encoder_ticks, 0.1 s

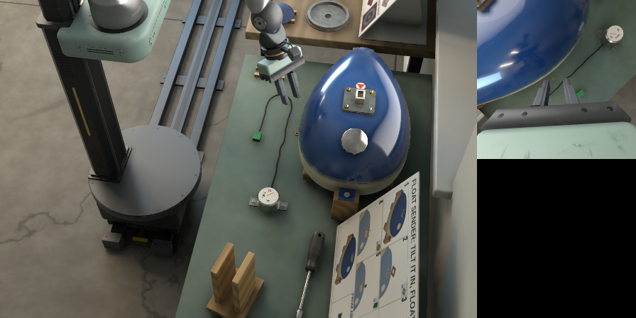R joints -2 38 -20 117 4 4 25, 548 -177 152, 33 -28 -90, -65 -76 0, 26. Torso joints 582. Camera 680 -1315 1399, -14 59 -80, 98 19 -4
2023,2479,1815,3380,2095,2096,2334,26,582

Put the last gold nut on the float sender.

2206,2507,1984,3434,1955,1905,2192,26,582
